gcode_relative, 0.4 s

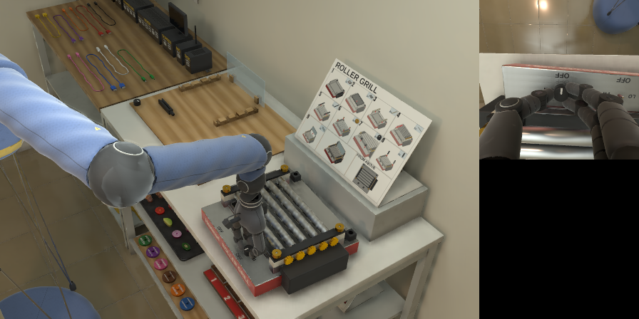R 543 -714 961, 1 1 -100, 16 99 1, 16, tips 0 -19 176, 15 21 177, -15 17 176. Base. Camera -150 -1535 2160, 48 61 -63, 78 -62 0

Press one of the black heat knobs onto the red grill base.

G91 G1 X0.1 Y-0.1 Z8.5 A0.0 B0.0 C0.0 S1.0
